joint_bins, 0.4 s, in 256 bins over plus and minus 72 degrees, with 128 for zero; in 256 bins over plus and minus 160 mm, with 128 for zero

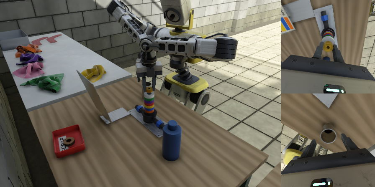R joints 129 10 -115 125 -63 57 -130, 270 -10 121, 0 0 -100, 74 -68 0, 82. L joints 118 44 -105 110 110 -88 125, 402 166 187, 0 0 -100, -88 48 0, 31. Torso joints 393. Base. Camera 929 794 644, -52 -69 -51, -79 62 -3

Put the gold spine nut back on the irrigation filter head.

128 128 128 128 128 128 128 191 126 128 127 129 126 130 128 48 128 128 128 128
